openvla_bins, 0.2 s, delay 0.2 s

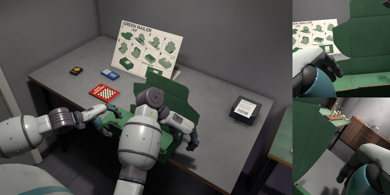R 157 189 1003, 14 79 60, 89 15 -42, 26, tips 22 35 153, 30 81 154, 5 82 155. L -151 126 1118, 57 58 58, -38 81 -44, 76, tips 21 -10 153, 30 -106 155, 6 -106 155. Base. Camera 900, 2 -75 -66

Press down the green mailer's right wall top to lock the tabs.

121 128 131 128 131 129 57 128 128 128 128 128 128 128 128 128 128 128 128 128 128 128 162 128 128 128 128 128 128 128 128 128 128 128 128
